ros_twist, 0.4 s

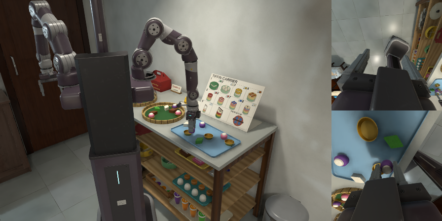R 11 -448 73, 0 0 -100, -85 53 0, 36. L 312 364 270, 0 0 -100, 27 -96 0, 94. Base. Camera -1199 -86 790, 89 -15 -43, -18 -98 -3

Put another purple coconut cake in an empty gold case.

right_twist: {linear: {x: 0.102, y: 0.022, z: -0.002}, angular: {x: 0.00, y: 0.01, z: 0.29}}
right_gripper: {position: 0.036}
left_twist: {linear: {x: 0.002, y: 0.001, z: -0.001}, angular: {x: 0.00, y: 0.00, z: 0.00}}
left_gripper: {position: 0.094}
cmd_vel: {linear: {x: 0.000, y: 0.000}, angular: {z: 0.000}}
